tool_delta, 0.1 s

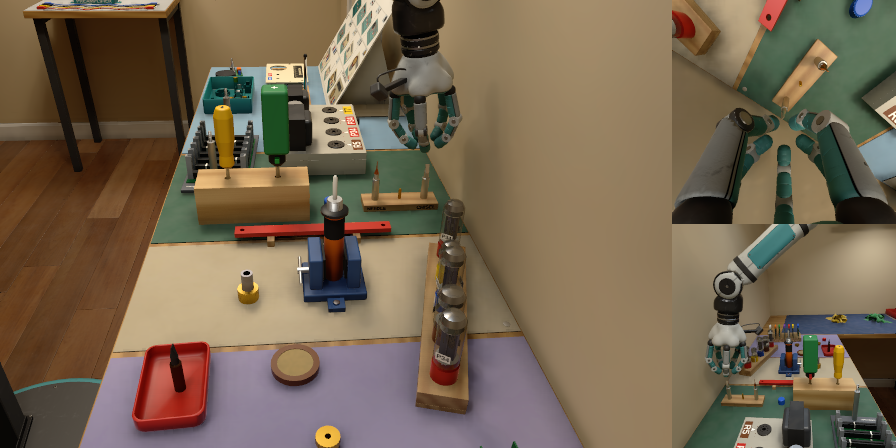R 162 377 867, 17 99 1, 23 -5 97, 30, tips 0 -23 146, 22 -7 147, 14 19 147, -13 18 147, -22 -7 146. Base. Camera 506, 1 54 84, 100 -2 0

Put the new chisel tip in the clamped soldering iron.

R502500514500499500501t500499500i500500500m500501499r500500500l500500500
